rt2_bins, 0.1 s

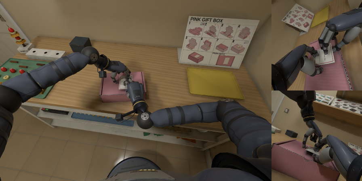R 510 -17 102, 73 25 -63, 66 -5 75, 13, tips 14 32 124, 24 60 126, 6 60 125, -10 41 63, -22 40 57. L 571 9 94, 1 -4 -100, -28 96 -4, 46, tips 16 -17 125, 24 -76 125, 7 -80 126, -10 -40 66, -21 -39 60. Base. Head -8 54. Camera 120 -10 603, 58 -8 -81, -14 -99 0

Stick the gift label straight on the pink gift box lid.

0 124 128 129 128 128 128 215 128 128 128 128 128 128 128 128 128 128 128 128 128 128 128 128 128 128 128 128 128 124 128 128 128 128 128 128 127 129 127 128 128 128 128 128 128 128 128 128 128 128
